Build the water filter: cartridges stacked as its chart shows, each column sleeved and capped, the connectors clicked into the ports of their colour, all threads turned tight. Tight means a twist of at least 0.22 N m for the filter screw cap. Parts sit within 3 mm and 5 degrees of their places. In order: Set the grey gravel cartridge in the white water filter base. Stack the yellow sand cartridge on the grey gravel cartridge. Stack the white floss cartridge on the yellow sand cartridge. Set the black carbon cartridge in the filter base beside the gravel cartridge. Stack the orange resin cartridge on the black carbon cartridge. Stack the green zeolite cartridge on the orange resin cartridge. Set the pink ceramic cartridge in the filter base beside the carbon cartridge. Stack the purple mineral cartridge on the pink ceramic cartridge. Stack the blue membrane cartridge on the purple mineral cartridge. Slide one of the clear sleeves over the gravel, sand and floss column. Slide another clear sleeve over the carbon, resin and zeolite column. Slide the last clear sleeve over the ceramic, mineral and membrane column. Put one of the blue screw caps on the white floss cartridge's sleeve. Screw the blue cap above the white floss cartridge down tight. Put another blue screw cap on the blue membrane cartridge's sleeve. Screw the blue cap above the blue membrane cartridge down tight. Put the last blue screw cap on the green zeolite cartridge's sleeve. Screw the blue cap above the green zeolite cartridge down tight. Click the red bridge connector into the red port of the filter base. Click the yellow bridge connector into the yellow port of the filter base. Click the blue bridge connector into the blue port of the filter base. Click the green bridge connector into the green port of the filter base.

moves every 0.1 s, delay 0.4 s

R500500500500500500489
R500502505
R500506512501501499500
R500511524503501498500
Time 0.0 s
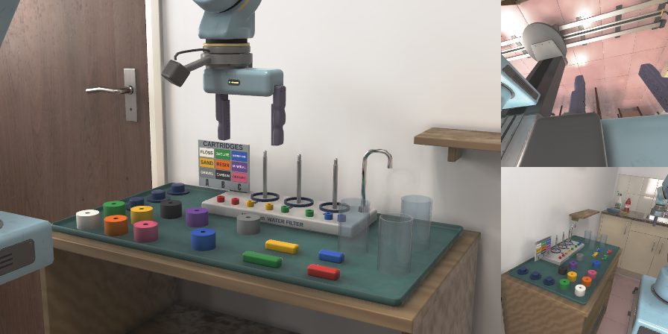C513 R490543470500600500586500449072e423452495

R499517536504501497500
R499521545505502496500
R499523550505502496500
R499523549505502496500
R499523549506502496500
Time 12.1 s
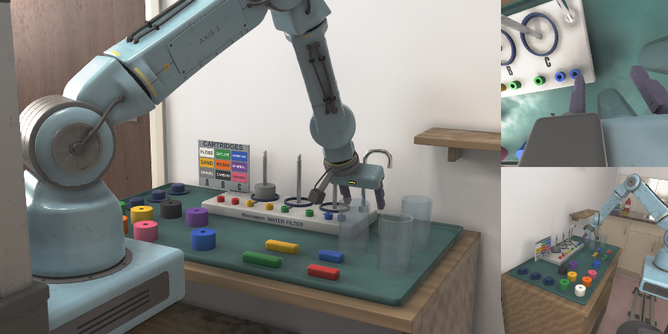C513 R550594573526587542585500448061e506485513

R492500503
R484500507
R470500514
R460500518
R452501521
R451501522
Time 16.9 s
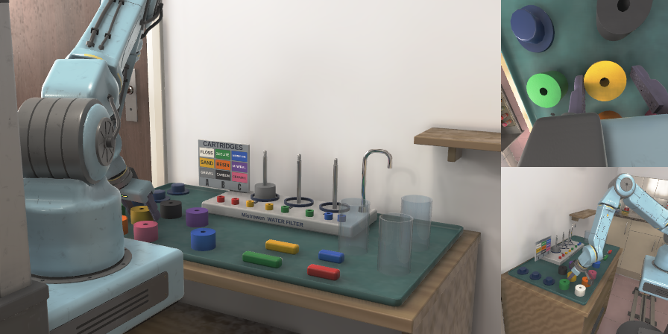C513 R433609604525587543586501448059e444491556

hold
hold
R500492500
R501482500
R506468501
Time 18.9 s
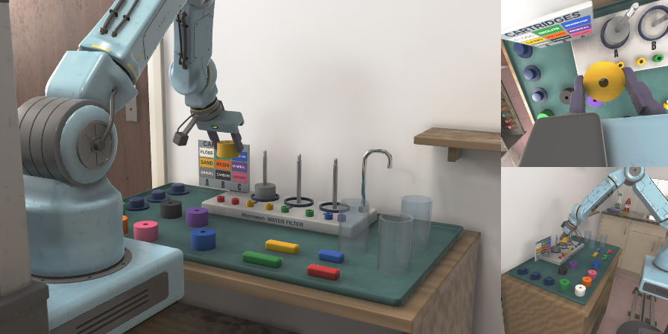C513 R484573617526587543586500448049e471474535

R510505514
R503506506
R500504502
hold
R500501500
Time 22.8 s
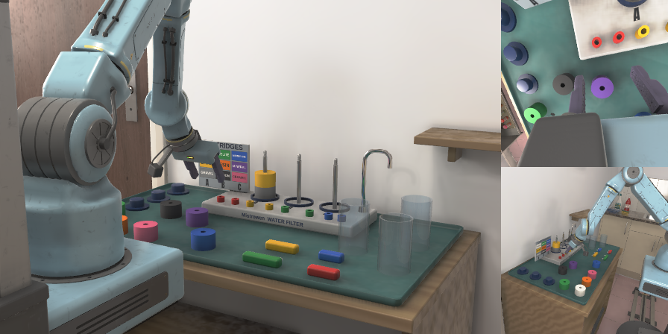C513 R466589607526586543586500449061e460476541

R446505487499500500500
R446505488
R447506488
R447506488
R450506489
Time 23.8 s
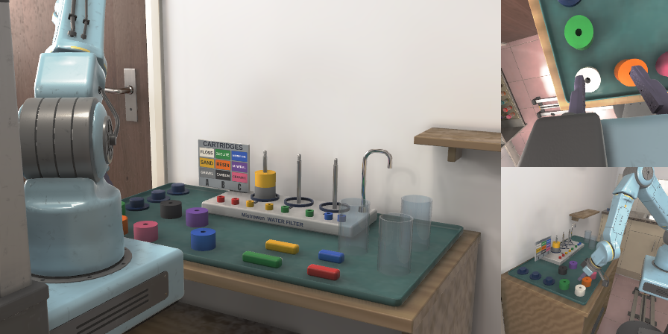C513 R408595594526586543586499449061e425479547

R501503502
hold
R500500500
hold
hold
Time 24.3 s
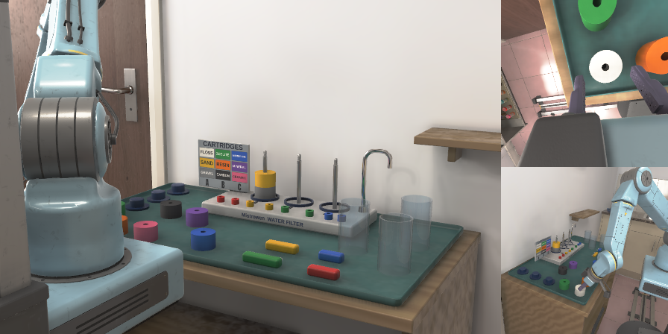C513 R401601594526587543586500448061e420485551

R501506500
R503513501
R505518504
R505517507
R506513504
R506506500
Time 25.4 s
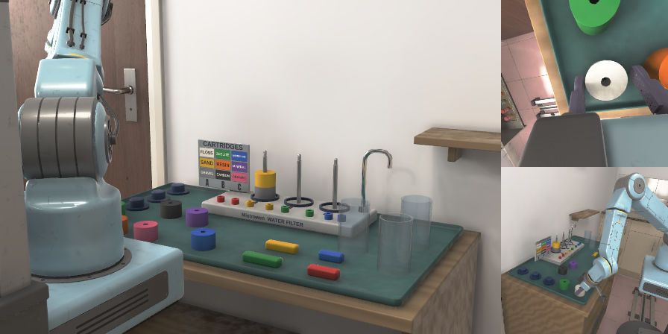C513 R404609596526587543586500449061e421491555

R500500500
R501500500
hold
hold
hold
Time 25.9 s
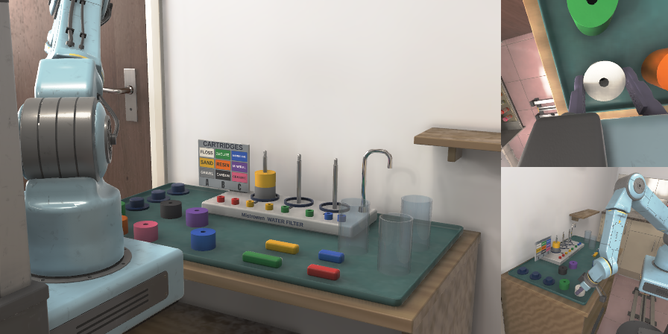C513 R404609596526586543586499448050e421491555

hold
R500491500
R501481500
R508468502
R517460504e520469481
R532463508
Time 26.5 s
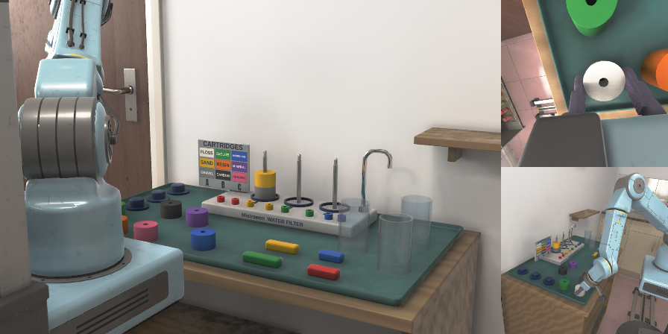C513 R405609596526586543586499448049e421491555

R544474511
R552481514
R553484513
R553485514
R553485514
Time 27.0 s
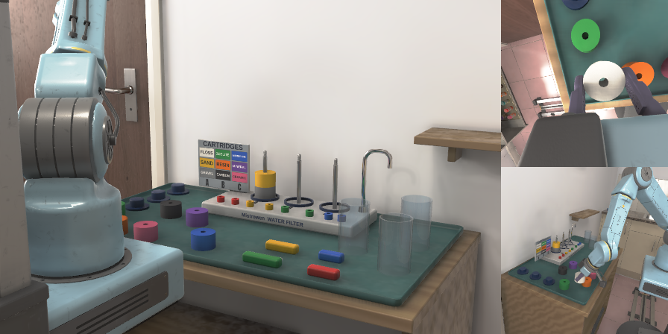C513 R412593598526586543586499448049e428479547

R553484513
R554484513e533496489
R552485513e533499490
R552485514e531500490
R552485514e531502490
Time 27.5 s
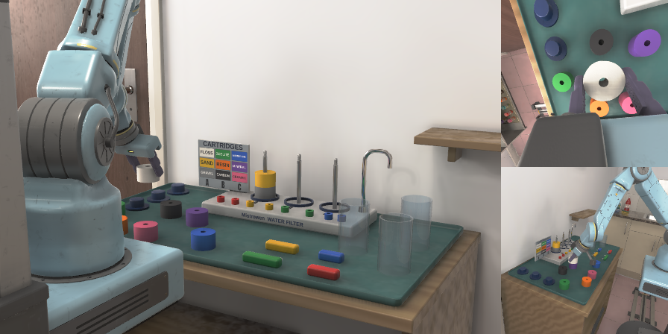C513 R440584605526587542586500448049e446472541

R552485514e534504490
R554484513e536507490
R552485513501500499500e535510490
R552485515e535514491
R548488516e532517495
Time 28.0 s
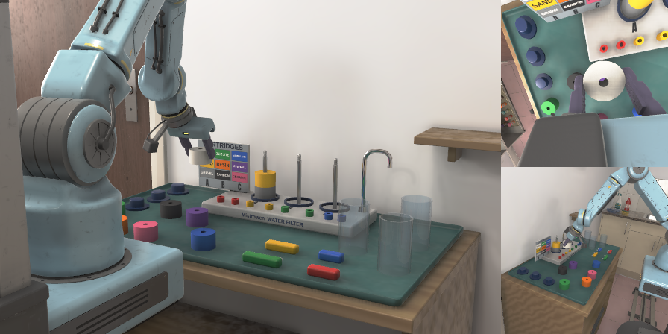C513 R468576613526587542586500448049e463472536

R536494519e524519502
R523501521e515521509
R510506514
R503506506
R501504502
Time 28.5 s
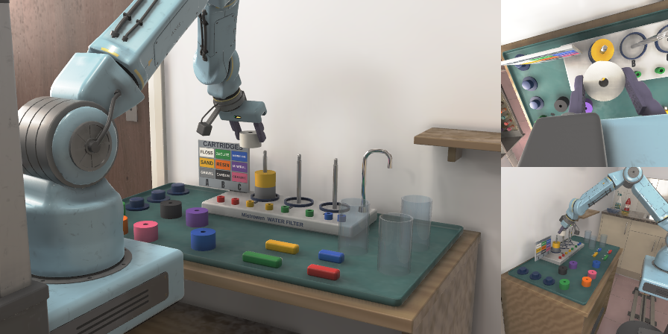C513 R496568620526586543586500448049e483478531

R499503501
hold
hold
hold
hold
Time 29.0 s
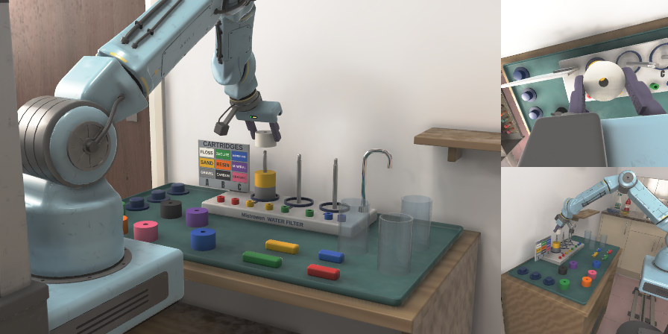C513 R503570627526586543586500448049e487485534

R499506500
R499513501
R499520501
R500522500
R500523500
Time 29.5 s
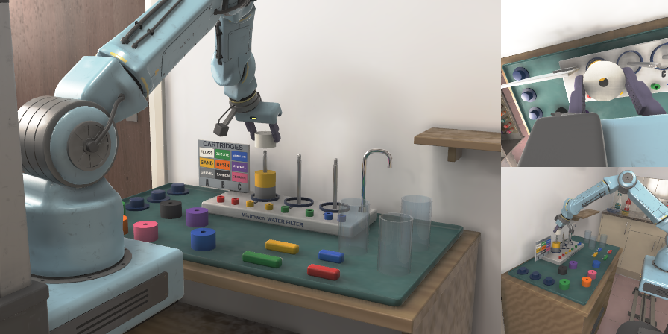C513 R503571627526586543586500448049e487485534

R500523500
R500517500
R500512499499500500512
R500506500
hold
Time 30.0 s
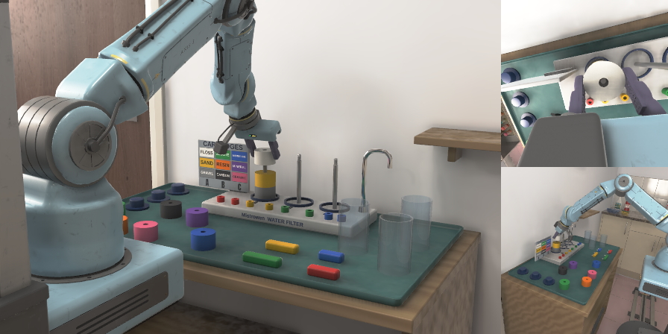C513 R502582627526586543586500448049e487489538

R499500500
hold
hold
hold
R496498499
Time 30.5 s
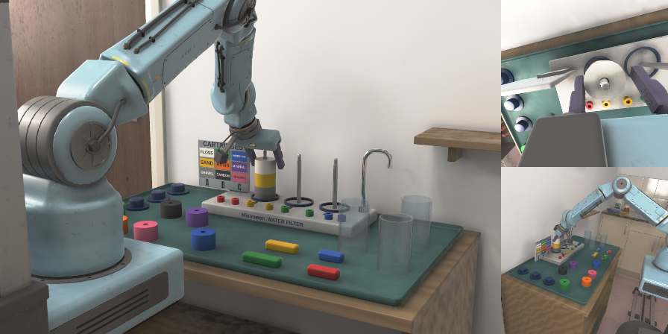C513 R502586627526587542586499448061e487492540

R491495496
R486491486
R482488477
R475489471
R467492471500500501500e468468492
R458501480e464479502
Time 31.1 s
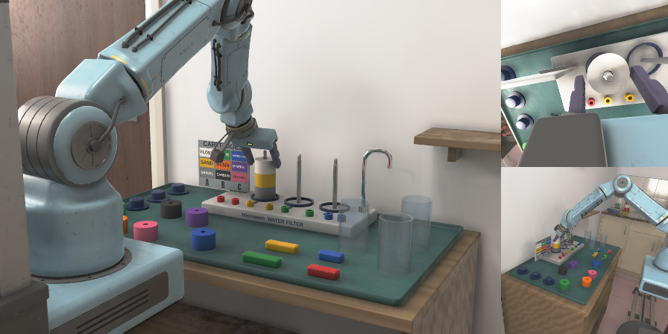C513 R499585626526587542586499448061e485491540

R453511491e466492511
R450517497e469501516
R452517499e473505515
R452516499e475507515
R451518499
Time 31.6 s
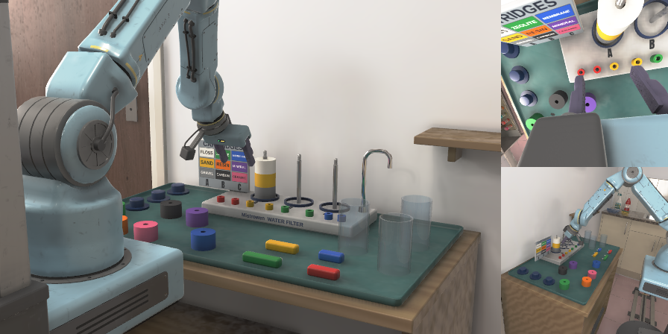C513 R482582613526587543586500448061e472476536

R452517499
R455518500500500501500
R470518503
R483520506
R494515506
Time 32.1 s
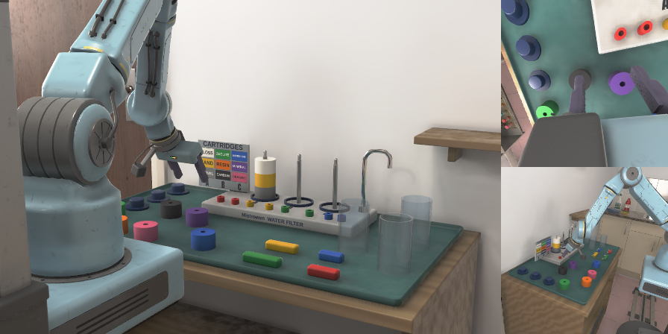C513 R456591612526587543586500448061e457479545

R499509504
R501504502
R501502501
hold
hold
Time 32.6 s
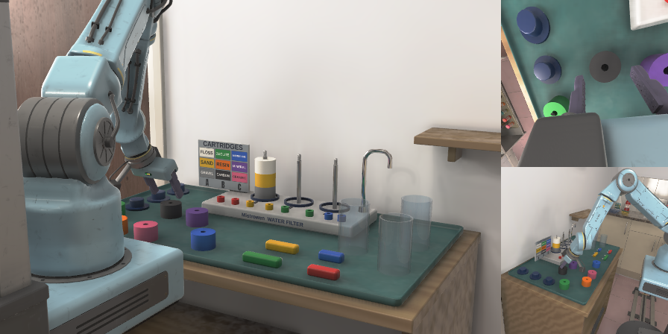C513 R444600614525587543586500448061e448486552

hold
R501507501
R502514501
R504519504500500499500
R505518506e506518509
R505513504
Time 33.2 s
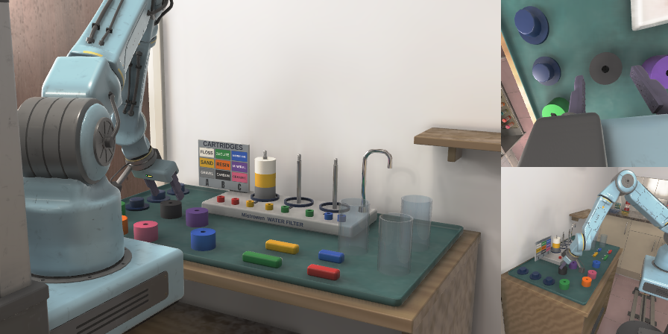C513 R445601615525587543586500448061e449487553

R506507501
R504502499
hold
hold
R500500500501500500464
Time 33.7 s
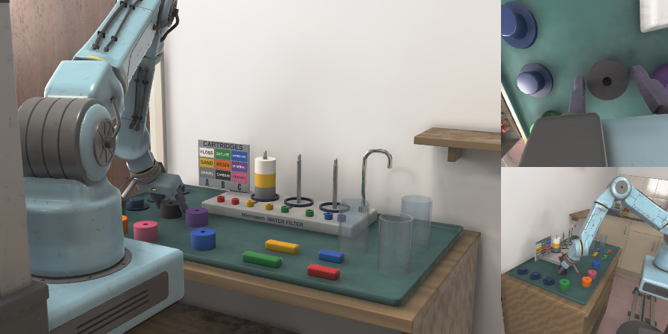C513 R447609616526586543586500448061e451494556

R500500500
R500500500500500500500
hold
hold
hold
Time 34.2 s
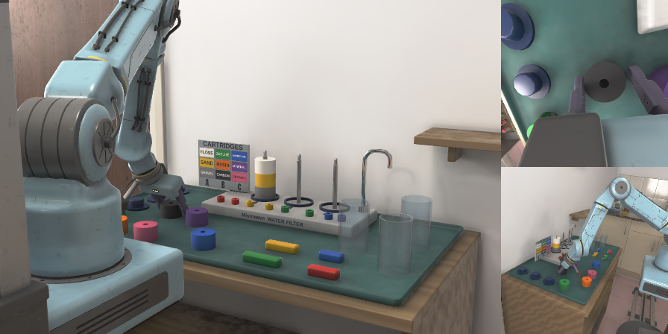C513 R448609616526586544586500448053e452495556

hold
hold
R500491500
R502481500
R507468499
R516460498
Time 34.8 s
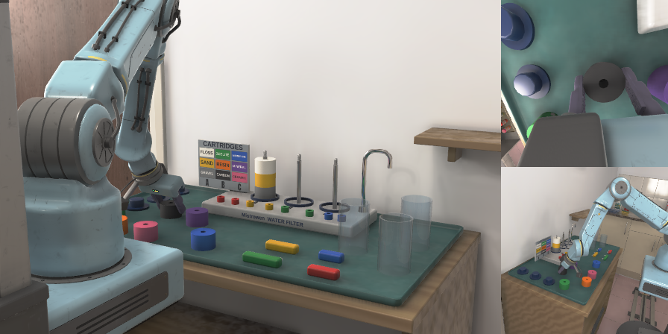C513 R448609616526586543586500448048e452495556

R531461496
R543469495e525478478
R550476496e530485479
R552478495e529488480
R552479495e528490480
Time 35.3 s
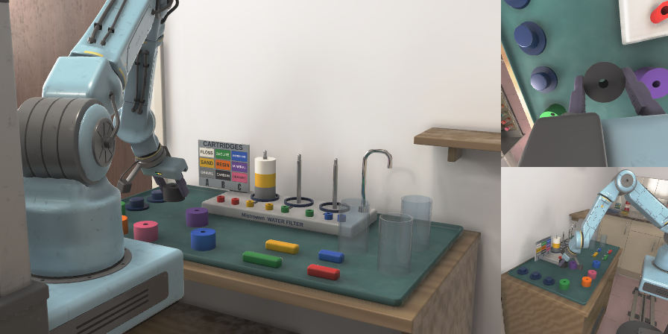C513 R451597616526586543586500448048e452485550

R552480495e530492480
R552480495e533495478
R551480495
R553479495
R553480495
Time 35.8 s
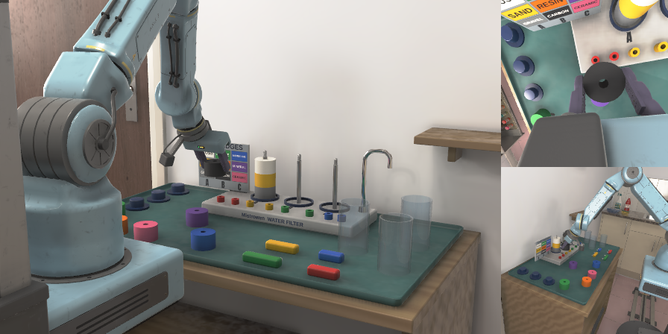C513 R477583613526586543586500448048e466476539

R552481497
R548484500
R537492509
R523500517
R510505515
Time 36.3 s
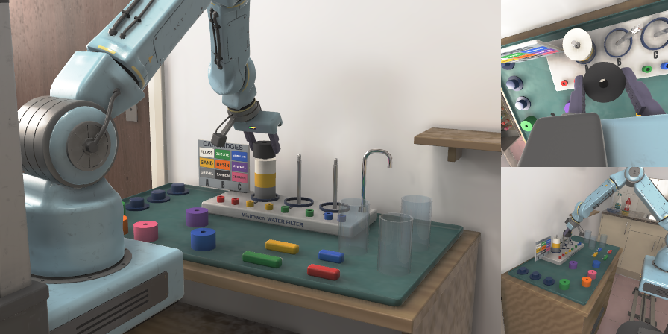C513 R505572611526587543585500448048e486476526

R504506506
R501504501501500499500
R500503501
hold
hold
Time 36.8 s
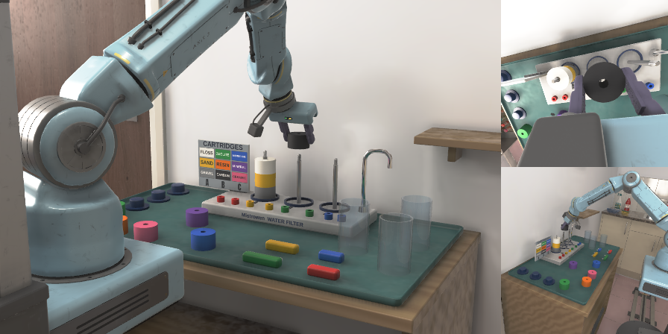C513 R521569615525587543586501448048e498484523

hold
R499505500
R499511501
R499517501
R500522500
R500530500
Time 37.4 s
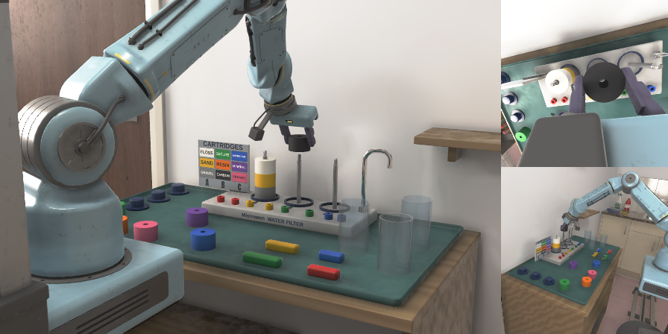C513 R522571616526586544586500448048e498485524

R500537500
R500540500e496518518
R500538500e494517519
R500532500e495516516
R500524500e496512512
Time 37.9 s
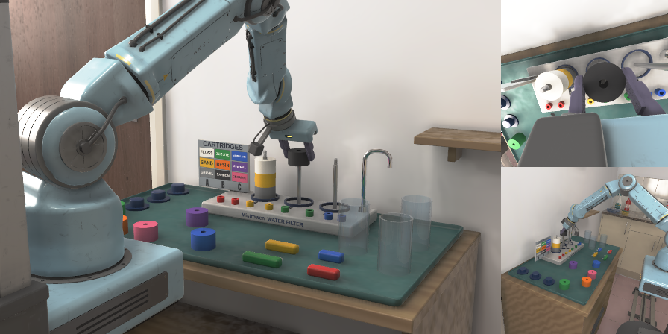C513 R522581616526586544586500448048e498489528

R499517499e497509509
R500511500500500500513e497506506
R500506500e499504503
Re500501501
hold
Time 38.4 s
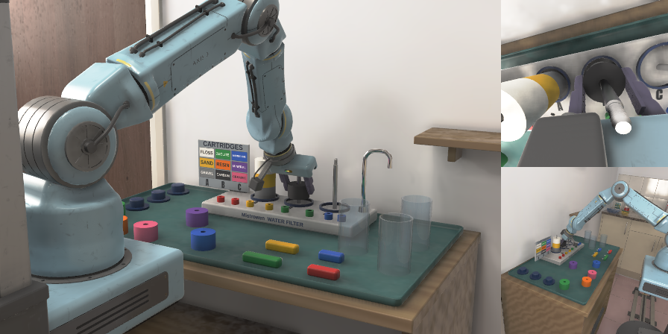C513 R522600616526586544586500448048e496498537

hold
hold
R495498498
R489495495
R485491488
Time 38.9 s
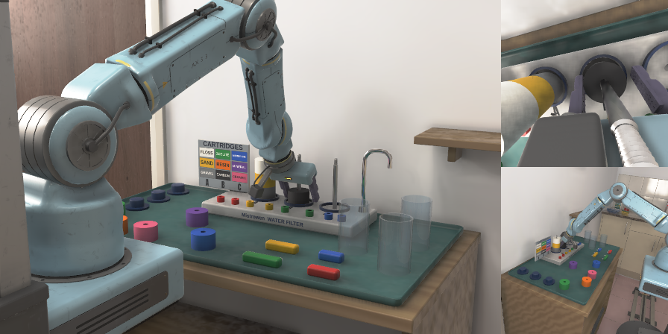C513 R522603616526586544586500448061e495500538

R485489480
R483489475499500500500e487476493
R476490474e501479483
R471491473e505481480
R461494478e501485486
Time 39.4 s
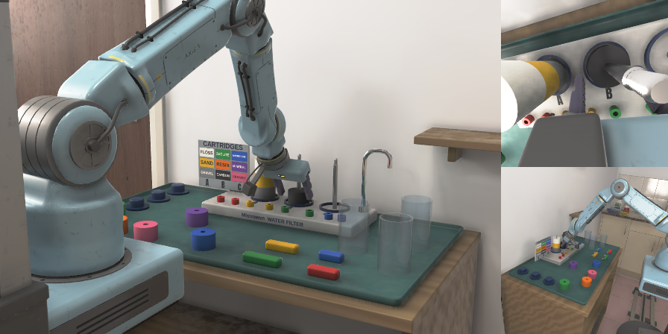C513 R517600612526586544586500448061e490495539

R452497484e496489494
R446500487e491492501
R444501488e487494505
R445501488e483495508
R446501488e479495510
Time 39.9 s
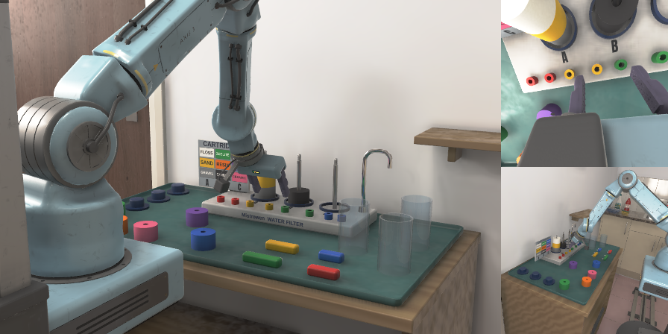C513 R501595599526586543586500448061e488484532

R446500488e476496512
R446501488499500501500e474497513
R445501487e471497515
R446501488e469498515
R445500488e465499515
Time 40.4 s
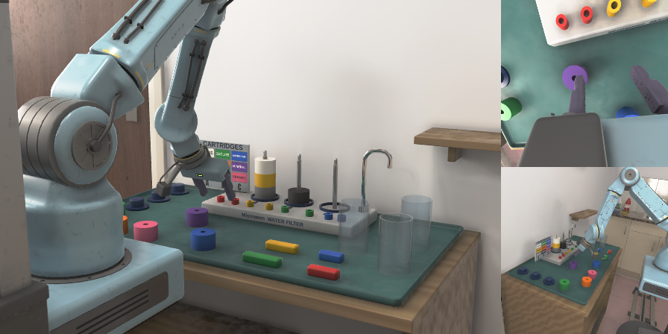C513 R471595593526586543586500448061e480480535

R444501487e462500514
R446501487e462501513
R446501488e461502511
R454504492e465506511
R467510497e474511513
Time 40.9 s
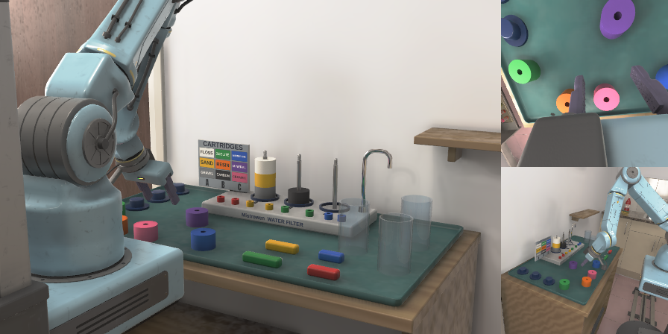C513 R442595586526587543586500448061e464479543

R481513501
R493511503
R501506503
R501504502
hold
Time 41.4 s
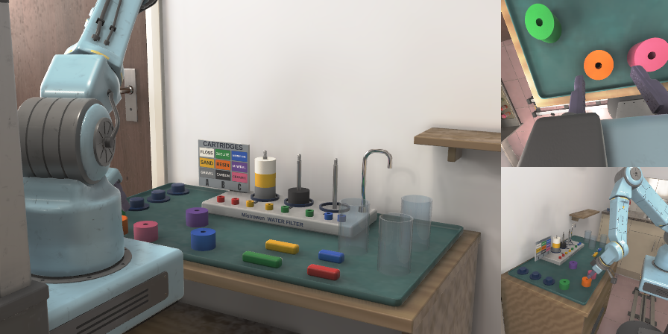C513 R419598582526587543586500448061e445482549

hold
hold
R502506502
R503513505
R505518508
R506519508
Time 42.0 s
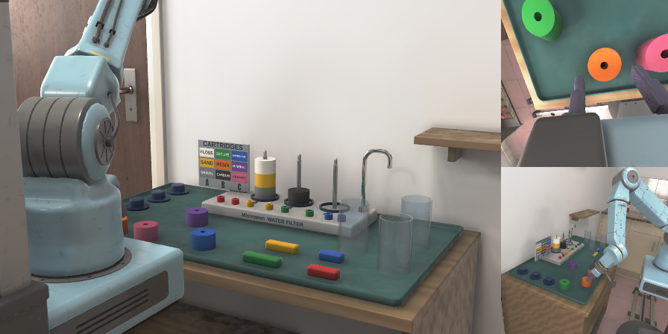C513 R418601583526587543586500448061e444485552

R506513505
R505506501
R504502499e507504501
R502501499
hold
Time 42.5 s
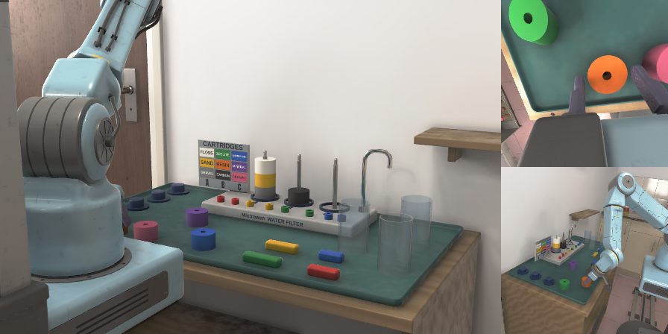C513 R420608586526587543586500448061e445491556

R499500500500500500464
R500500500
hold
hold
hold
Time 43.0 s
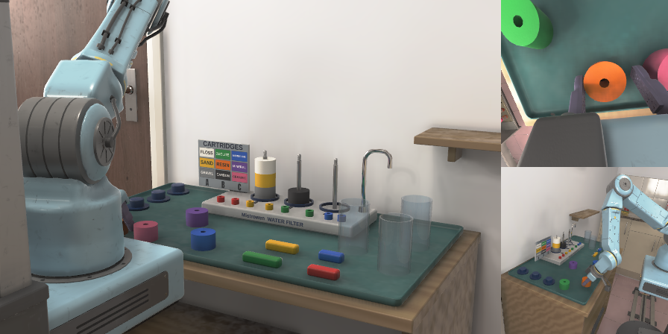C513 R422609586526587543586500448061e447493556

hold
hold
hold
R500492500
R501483500
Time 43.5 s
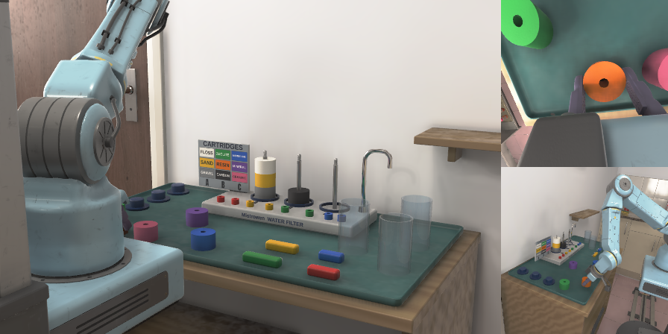C513 R422609586526587543586500448049e447493556

R506470501
R514462503
R528464506e521469473
R540473510e530478476
R547481512e532485479
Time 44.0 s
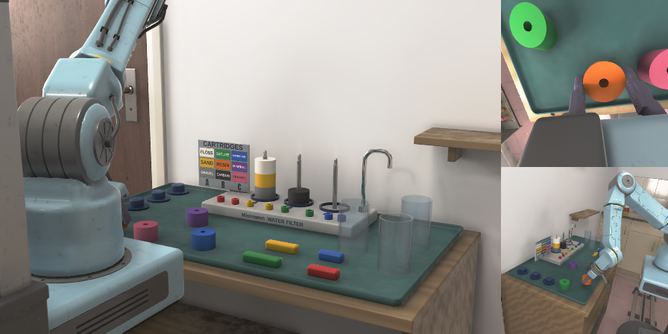C513 R422604586526587543586500448049e447490555

R549484512e530488480
R549486512e527491481
R550486513e525492480
R549486511e523493481
R551485512e521494482
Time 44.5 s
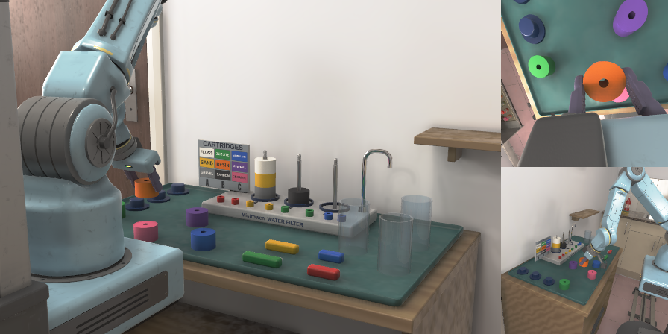C513 R441589590526587543586500448049e458475542

R549486512e518495485
R550486512e517497486
R550486512e517499487
R551485512e519501487
R549485512e522504488
